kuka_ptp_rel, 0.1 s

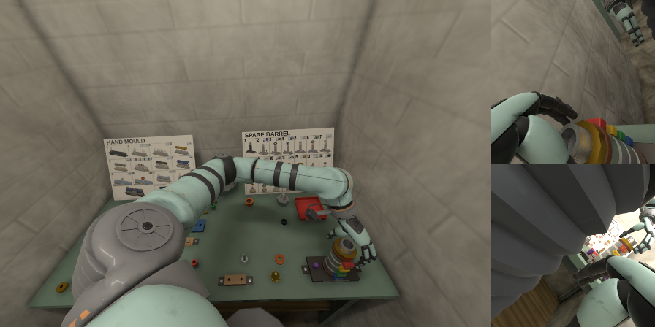R joints -48 20 -5 132 89 -59 -66, 154 -176 13, 24 27 -93, 51 78 36, 81, tips 13 -10 103, 18 89 104, 3 90 105. L joints 61 44 -58 104 107 -73 -8, 416 33 157, 0 1 -100, 4 100 1, 74, tips 13 7 104, 20 -80 105, 6 -80 105. Torso joints 297. Base. Head 45 36. Camera 90 61 638, 53 57 -63, 70 -71 -5

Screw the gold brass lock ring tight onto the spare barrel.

L: GRIP(72.5)
L: SET_thumb({thumb_x 2.2, thumb_y -4.6, thumb_z 1.3})
